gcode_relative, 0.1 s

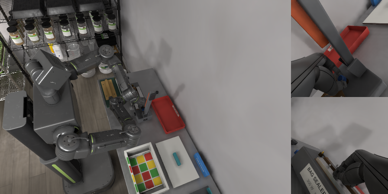R 486 178 926, 51 29 -81, 70 41 59, 0, tips 10 44 102, 18 44 106, 4 48 106, -11 40 103, -23 40 92. L 519 32 931, 0 0 -100, -98 18 0, 2, tips 12 -29 104, 13 -50 105, 6 -37 58, -8 -34 52, -17 -33 47. Base. Camera 232 -575 1978, 26 54 -80, 93 -35 7

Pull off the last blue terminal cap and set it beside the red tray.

T2 G91 G1 X0.9 Y0.3 Z2.0 A0.0 B0.0 C0.0 S0.0
T2 M100 (middle) 0.0 -0.1 -1.8
T2 M100 (ring) 0.1 0.0 -1.2
T2 M100 (little) -0.6 -0.2 -1.2
